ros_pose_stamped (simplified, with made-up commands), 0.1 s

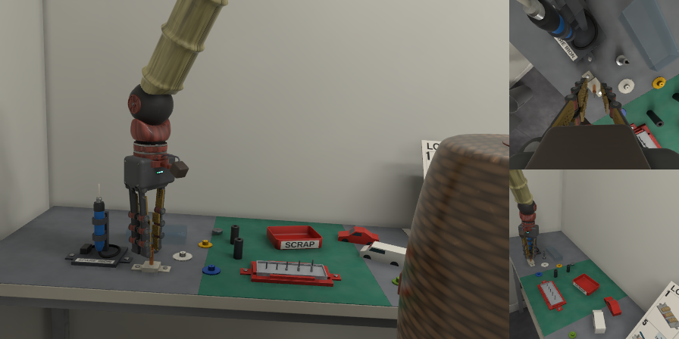R 707 -26 856, -1 0 -100, 2 -100 0, 28. Camera 97 529 1197, 54 -81 -21, -82 -56 7
pose: {position: {x: 0.7066, y: -0.0264, z: 0.8558}, orientation: {x: -1.000, y: -0.008, z: 0.004, w: 0.000}}
gripper: {position: 0.0276}

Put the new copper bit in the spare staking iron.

pose: {position: {x: 0.7063, y: -0.0261, z: 0.8416}, orientation: {x: -1.000, y: -0.008, z: 0.001, w: 0.000}}
